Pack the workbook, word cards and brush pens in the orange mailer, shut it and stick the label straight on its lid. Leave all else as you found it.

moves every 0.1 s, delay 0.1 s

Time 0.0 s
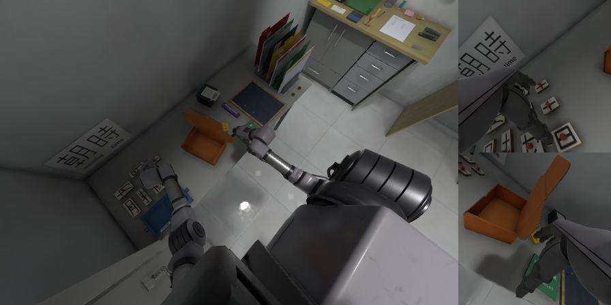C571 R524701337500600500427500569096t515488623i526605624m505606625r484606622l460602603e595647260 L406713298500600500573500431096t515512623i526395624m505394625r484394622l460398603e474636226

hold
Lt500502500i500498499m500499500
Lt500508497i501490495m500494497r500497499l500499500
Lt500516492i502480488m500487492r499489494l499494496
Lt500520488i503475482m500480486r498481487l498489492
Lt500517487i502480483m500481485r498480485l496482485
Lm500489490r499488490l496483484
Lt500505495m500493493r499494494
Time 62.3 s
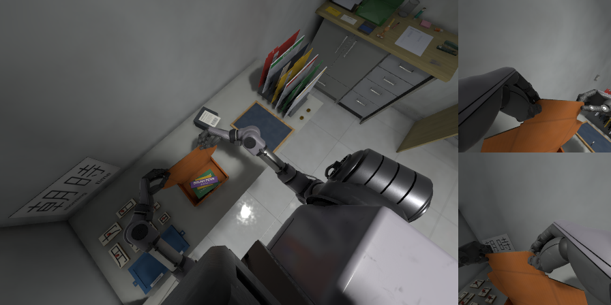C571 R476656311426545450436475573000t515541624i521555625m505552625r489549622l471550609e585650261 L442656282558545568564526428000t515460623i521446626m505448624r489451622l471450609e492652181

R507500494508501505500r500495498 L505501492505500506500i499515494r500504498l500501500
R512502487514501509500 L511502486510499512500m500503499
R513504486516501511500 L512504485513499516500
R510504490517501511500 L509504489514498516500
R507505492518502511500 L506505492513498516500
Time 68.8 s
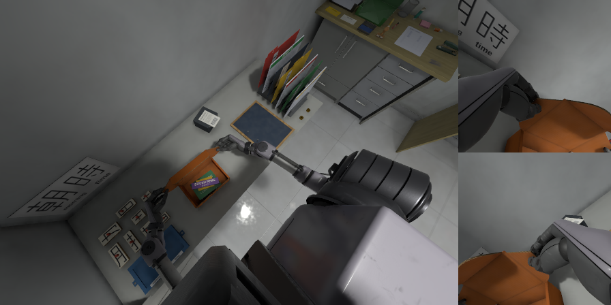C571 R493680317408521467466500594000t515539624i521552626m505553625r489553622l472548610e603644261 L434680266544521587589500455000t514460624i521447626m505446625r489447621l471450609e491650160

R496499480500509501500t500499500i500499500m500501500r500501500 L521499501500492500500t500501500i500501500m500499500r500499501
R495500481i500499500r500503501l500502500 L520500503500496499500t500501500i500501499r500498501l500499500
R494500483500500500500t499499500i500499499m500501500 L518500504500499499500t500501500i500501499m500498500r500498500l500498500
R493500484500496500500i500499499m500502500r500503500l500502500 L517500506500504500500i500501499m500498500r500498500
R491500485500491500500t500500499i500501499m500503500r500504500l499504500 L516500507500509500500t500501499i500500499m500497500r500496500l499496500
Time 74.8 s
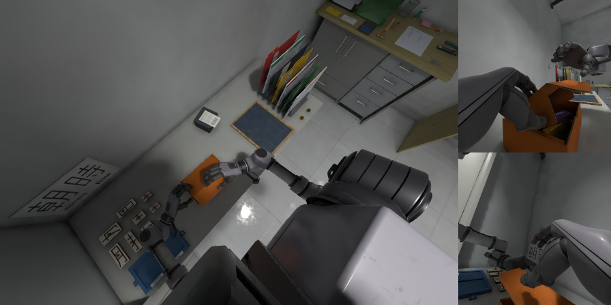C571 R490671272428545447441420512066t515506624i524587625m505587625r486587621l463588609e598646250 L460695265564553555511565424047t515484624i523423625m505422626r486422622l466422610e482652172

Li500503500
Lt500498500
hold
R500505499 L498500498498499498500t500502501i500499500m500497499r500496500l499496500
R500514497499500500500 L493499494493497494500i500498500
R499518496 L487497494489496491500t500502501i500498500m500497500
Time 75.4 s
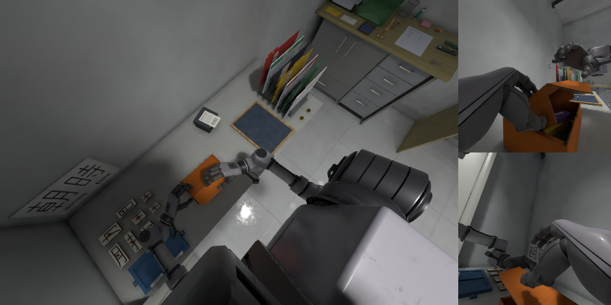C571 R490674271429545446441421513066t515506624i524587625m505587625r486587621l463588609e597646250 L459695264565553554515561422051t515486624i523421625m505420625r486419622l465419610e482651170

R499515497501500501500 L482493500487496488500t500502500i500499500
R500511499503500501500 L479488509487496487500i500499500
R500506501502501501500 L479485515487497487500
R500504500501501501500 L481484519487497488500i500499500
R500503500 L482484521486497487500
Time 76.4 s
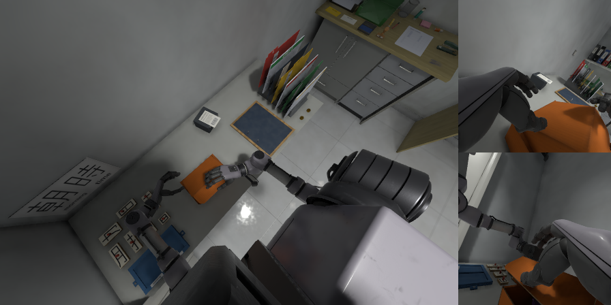C571 R489680270427545449443418510065t516508624i524587625m505587625r486587621l463588609e595647250 L447687279582544536537508407054t515488624i524419625m505419625r486418622l465419610e476651186

R501503500501501501500 L514513525486500489500
R500503500502500501500 L514515522485500488500
R500502500t499497500 L511515518485500488500
R500502500501500501500 L510517513485500488500
R500503500501501501500 L509519508486500488500
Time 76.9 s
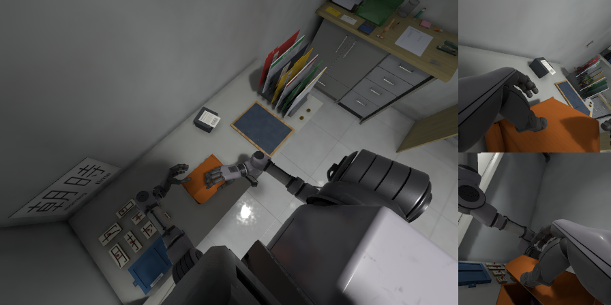C571 R489681270425545451444417509066t515507624i524587625m505587625r486587621l463588609e595647250 L455694290591532525534472410054t515488624i524419625m505419625r486418622l465419610e475647204

R500503500 L509518504487500488500
R500503500501500501500t498497500 L506515502489500490500
R499504501503501502500 L504511501493500494500
R498506502505502503500 L502507501497500497500
R498508503507503504500 L501505500
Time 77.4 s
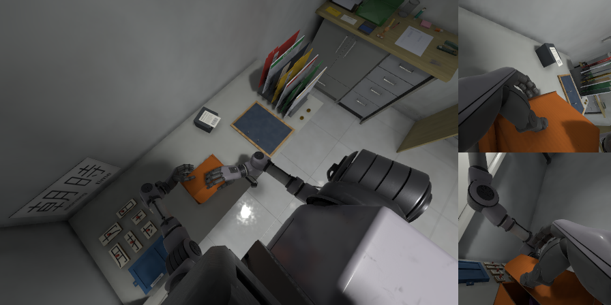C571 R489683271424545454446416507068t515505625i524587625m505587625r486587621l463588609e595647250 L458700292596521521528454416055t516489624i524419625m505419625r486418622l465419610e471644210

R497510503509503506500
R497509503510504508500t498500500 L501503500t498498500
R498507502510504508500t497500500 Lt497497500
R498505501510504507500 L501502499
R498504500511504507500t497501500 L501503499t496496500
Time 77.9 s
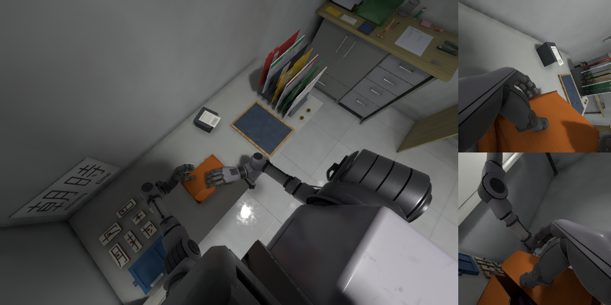C571 R488687272416542467457410495067t516505625i524587625m505587625r486587621l463588609e592648251 L458701292596520521528453416055t517489625i524419625m505419625r486418622l465419610e470643211

R498504501509503507500 L500505499
R497506503507502505500 L501507499t495496499
R497508503504501502500t496502499 L501508499t494495499
R499510500 L500509499t493494499
R501511498t496503500 L500508499t492493499
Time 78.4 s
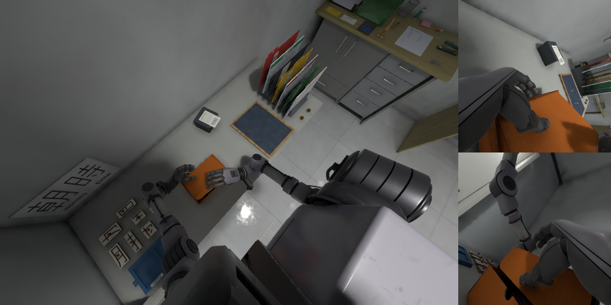C571 R487690273412540474462408488068t516504624i524587625m505587625r486587621l463588609e590649252 L458703292596520521528453416057t518491624i524419625m505419625r486418622l465419610e469643211

R502510497501500501500 Lt492492499
R502508497t497503500 Lt491492499
Rt497503500 Lt492492499
Rt498503500 Lt492492499
R499499501t498503500
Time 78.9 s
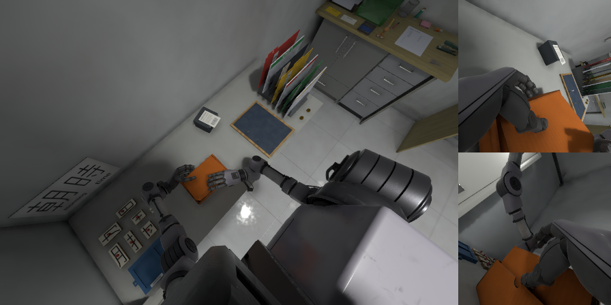C571 R488695272412539474463408487067t514505624i524587625m505587625r486587621l463588609e589649252 L458704292596520521528453416056t516489624i524419625m505419625r486418622l465418610e468642212

Lt492491499
R500499500t498504500 L500502498503500504500
R500499499 L501499496507499509500
R506496496t499503500 L502498494510499512500t493491499
R514491491 L502499494511499514500
R525486495 L501500495511499514500
R534482506t501499500 L501501495512499514500t494496500
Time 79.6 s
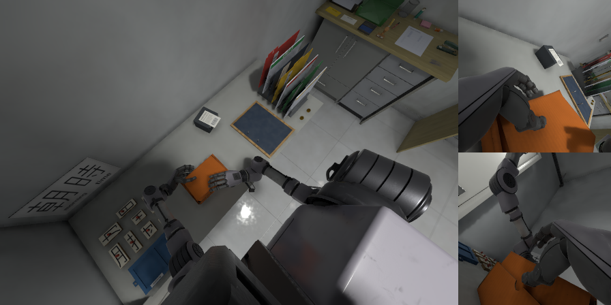C571 R492692270412539474463408487064t513508624i524587625m505587625r486587621l463588609e595647250 L458704291591533525536469412051t514484624i524419625m505419625r486418622l465418610e476647205

R538481520500500500500t502502500i500496500m500497500r500496500l501497500 L501503496512499513500
R539481528500501499500t502506500i499492500m500493500r501493500l501494500 L501505497512500513500t495500500
R533485535499503498500t501509500i499490500m500490500r501490500l502492500 L501505497510500510500t495501500
R523492543499507497500t500511500i499489500m500489500r501489500l502491500 L500503498506500506500t496502499
R511500549499511496500t500510500i499489500m500489500r501490500l502491500 L501497498t495502499
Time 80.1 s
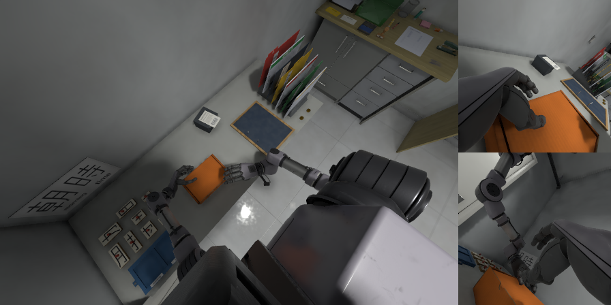C571 R509684280412541476461409488052t515513624i523580625m505581625r486580621l465581610e612639261 L458705290584544532540491409049t515483625i524419625m505419625r486418622l465418610e480648201

R502506550499513494500t500501500i500499500m500499500r500495500 L501486498t494503499
R495511550499514493500t500506499i500497500m500498500r500497500l501495500 L498472496502500501500t495505500i500498500m500498500r500499500l500498500
R491513551499514493500t500501500m500497500l500500499 L494461495504499502500t502508500i501495500m500495500r500495500l499495500
R490514551499515493500t500499500i500499500m500499500l500498500 L492463491508498504500t505510500i501492500m500492500r499492500
R490514550499515493500t500505499i500497499m500498499r500499500l500499500 L490477487512496506500t505511500i501490500m500490500r499490500l498492498
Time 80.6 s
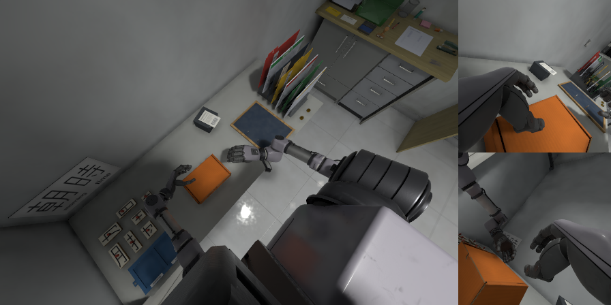C571 R510687307414550493450413499033t515523624i523571625m505572625r487570621l467571610e614637274 L457695289582545535541495409057t510488624i524417625m505417625r486417622l464416610e485650197

R490515550500516493500t500501500i500499500m500498500 L488490484514495508500
R489514550500516493500t500502500m500499500 L487496484515495509500
R489514550499516493500t500506499i500497500m500498500 L488499485515495509500
R489514550499516493500t500500501i500500501m500499500 L489501484514495509500
R489514551500516493500t500498500i500501500 L490501484514494509500
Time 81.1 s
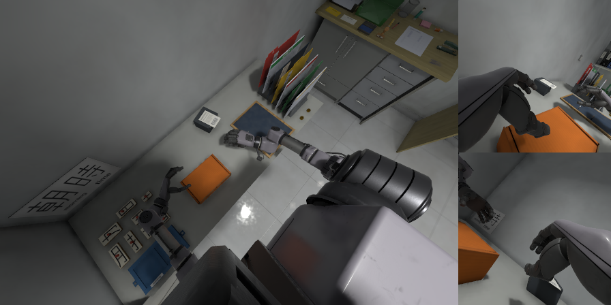C571 R505695336422561516441421516026t515527624i522568625m505569625r487570621l467570610e605640283 L450688281571546553547525415077t515499624i525407625m505407625r485407622l462408608e484652182

R488514551500516493500 L490500484515494509500
R487515549499515494500t500499500 L491499485514494509500
R483516547499514494500 L491499485514493510500
R482515537500510495500 L494499488513493510500
R483511522 L499498493512493509500
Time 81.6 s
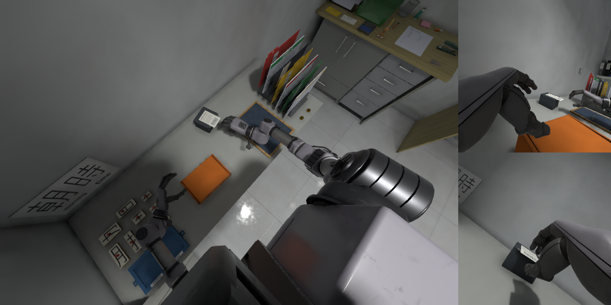C571 R500702359434568532439427531030t515524624i523570625m505569625r487570621l467570610e593642289 L445688275558542570549551429078t515499624i525407625m505407625r485407622l462408608e482652172

R488507509500502499500 L505498500510495507500
R494503503 L510499505
L510500507
hold
L501500502
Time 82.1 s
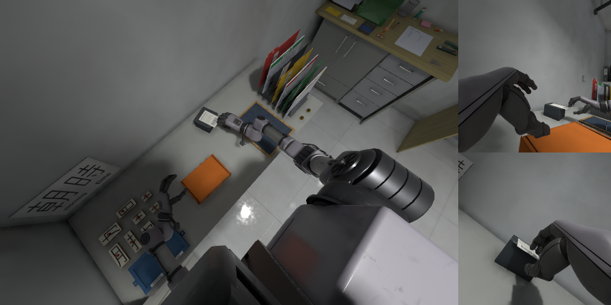C571 R495705365437570535439428534030t515524624i523570625m505569625r487570621l467570610e585644292 L448687275549538579548564440078t515499624i525407625m505407625r485407622l462408608e484652171

L499500500500500500500
hold
L500500500
hold
R499500501
R492501505
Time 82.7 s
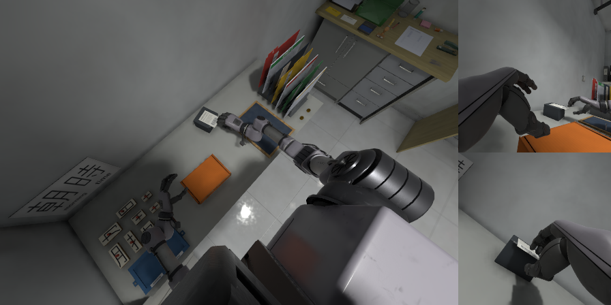C571 R495705365437570535439428534030t515524624i523570625m505569625r487570621l467570610e585644292 L447687276549538579548564440078t515499624i525407625m505407625r485407622l462408608e484652171

R484501509
R479501511
R481501511t500502500i500499500m500499500r500499500l500498500
R489499507t500504500i500496500m500497500r500496500l501496500
R496497503t500507499i500497500m500498500
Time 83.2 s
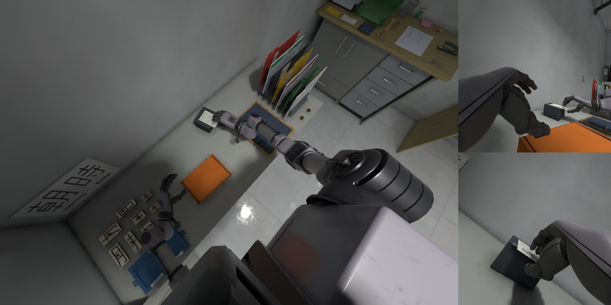C571 R487706370437569535439428534028t515526624i522569625m505568625r487569621l467569610e576644296 L447687276549538579548564440078t515499624i525407625m505407625r485407622l462408608e484652171

Rt500501500i500500501r500499500l500499500
Ri500501500r500499500l500499500
Rt501508498i500495498m500497499
R500499500t500500501i500497499m500499500l500498500
Rt500502500i500497500m500496500r500496500l501495500
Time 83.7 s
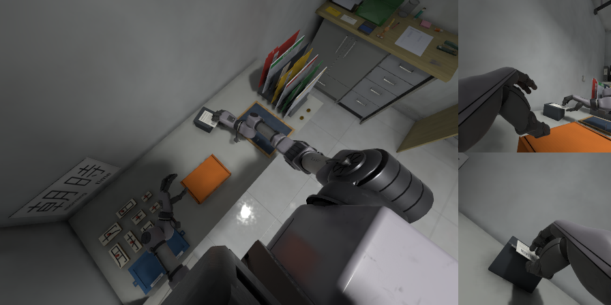C571 R487705370437570535439428534017t515532623i522565624m505565625r488566621l468566610e575643296 L448687276549538579548564440078t515499624i525407625m505407625r485407622l462408608e484652171

Rt499501501i500499501m500496501r500496500l501494500
Rt500504500i500497501m500496500r500495500l501494500
Rt500504500i500496500m500495500r500495500l501494500
Rt500504500i500495500m500495500r500495500l501494500
Rt500504500i500495500m500495500r500495500l501494500
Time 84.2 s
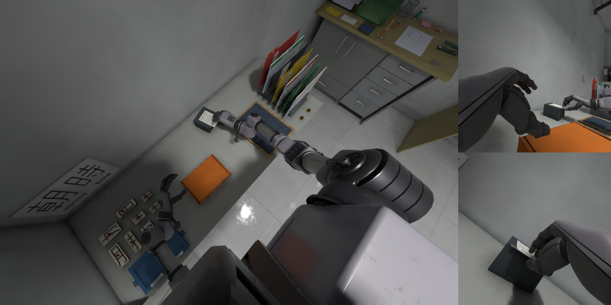C571 R487705370437570535439428534010t515535624i522561625m505559625r488559622l470557610e575644296 L448687276549538579548564440078t515499624i525407625m505407625r485407622l462408608e484652171

Rt500504500i500495500m500495500r500495500
Rt500504500i499495500m500497500r500495500
Rt500499500i499495500m500500499r500496500
Rt500505499i500497499m500497499r500496500l500498500
Rt502516494i499493497m500495498r500498499
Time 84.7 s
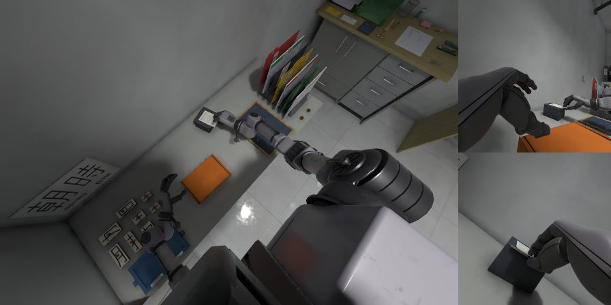C571 R487705370437569535439428534004t515536625i521555626m505556625r489553622l471553610e576644296 L448687276549538579548564440078t515499624i525407625m505407625r485407622l462408608e484652171

Rt503527488i499488494m500492497r500497498
Rt504527487i499486493m500491495r500495498
R498497501500500500500t503523489i499485493m500490495r500495498
R493487503501500502500t503522490
R490476506501500503500i499486494r500494497
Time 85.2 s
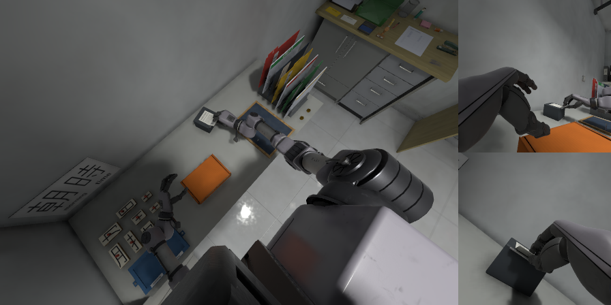C571 R486702371436568535440427533000t514543623i521553625m505554625r489552622l471551610e576643296 L448687276549538579548564440078t515499624i525407625m505407625r485407622l462408608e484652171

R489467506502500504500t504521490m500492496
R491460504503500505500r500499500
R495454499503499506500
R497453488502495506500
R497461474502488506500
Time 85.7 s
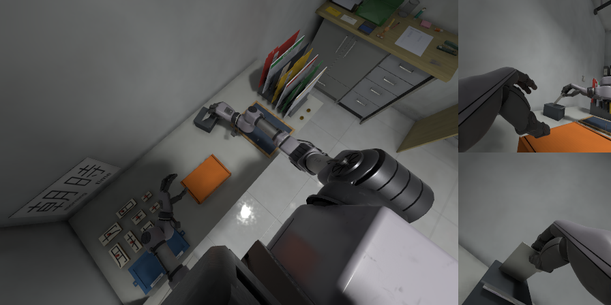C571 R482683372431562537445421529000t515545622i521554625m505554625r489548620l471551610e580643295 L447687276549538579548564440078t515499624i525407625m505407625r485407622l462408608e484652171

R496473464501484505500t504519491i499485493m500491495
R496484459500481504500
R496493457500480503500
R496498455500479503500
R497500456499480502500
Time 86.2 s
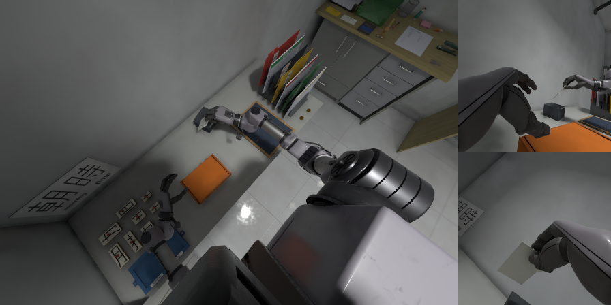C571 R479673349418556512445417510000t515545622i521554625m505554625r489548620l471551610e589643291 L448687276549538579548564440078t515499624i525407625m505407625r485407622l462408608e484652171

R497502456499480502500
R498502456499480502500
R498502456500480503500
R498502456500479503500
R498503456499479502500
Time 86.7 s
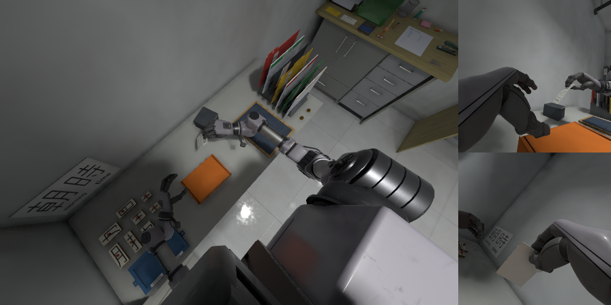C571 R478673328416553486448415493000t515545622i521554625m505554625r489548620l471551610e588645288 L448687276549538579548564440078t515499624i525407625m505407625r485407622l462408608e484652171

R498502456499480502500t504518492m500490495r500499500
R498502455499480502500
R498503456499480503500
R498503455499479503500
R498506455500479503500
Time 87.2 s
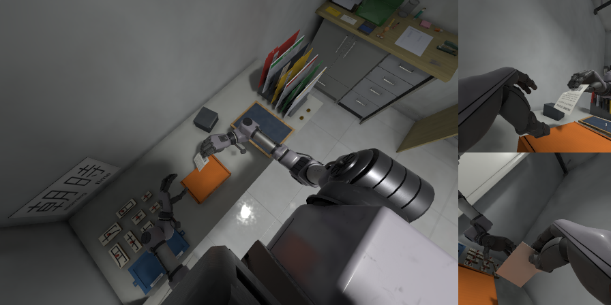C571 R478675304424549457456413477000t515544622i521554625m505554625r489547620l471551610e581648282 L448687276549538579548564440078t515499624i525407625m505407625r485407622l462408608e484652171

R497511456500480502500
R497515466500484502500
R498517481
R499513494
hold
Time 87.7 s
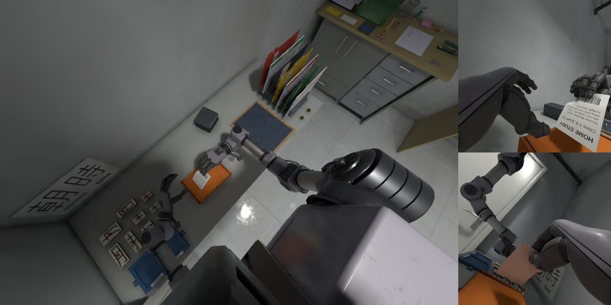C571 R478681287436547440466412467000t515544622i521554625m505554625r489547620l471551610e569650276 L448687276549538579548564440078t515499624i525407625m505407625r485407622l462408608e484652171

R500502500
hold
R500500500t503518492m500489494r500499500
R499504500 L503500502
R497513501 L509501506
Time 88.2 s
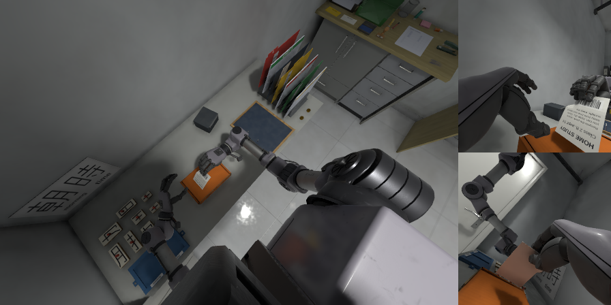C571 R477682287436547440466412467000t515544622i521554625m505554625r489547620l471551610e568650277 L448687276549538579548564440078t515499624i525407625m505407625r485407622l462408608e485652171

R497518502 L514501510
R499517502 L516502511
R503515504 L516502511
R507516507 L517503511
R510516510 L517504512
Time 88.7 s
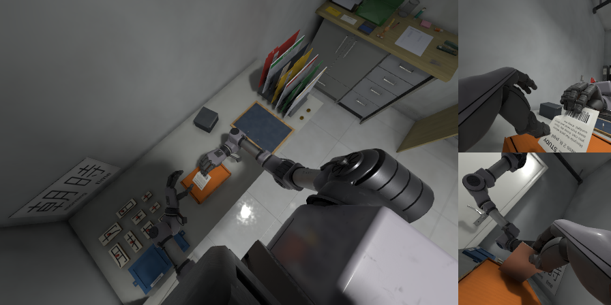C571 R478691289436547439466412467000t515544622i521554625m505554625r489547620l471551610e564649280 L456688281549538579548564440078t515499624i525407625m505407625r485407622l462408608e491652176

R510516510 L518505513
R508516508t504517493 L520506514
R507517506 L522506516
R505514505 L519509515
R503510503 L515512512
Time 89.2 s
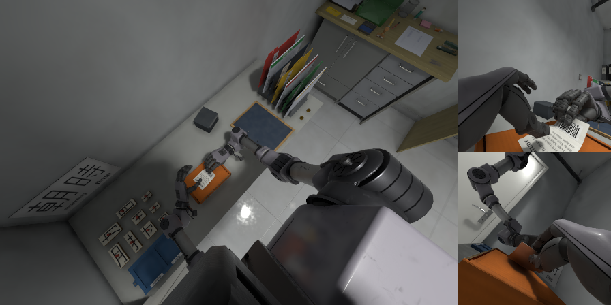C571 R482699292436547439466412468000t515544623i521554625m505554625r489547620l471551610e560647287 L466691289549538579548564440078t515499624i525407625m505407625r485407622l462408608e498652183

L508514507
L503516503
R499499499t502509497i499492497m500494497 L501514501
R498496499t500501500i500501500m500499500 L500512500
R498495498t500500499m500501500r500500499l500501500 L501509500t496504500
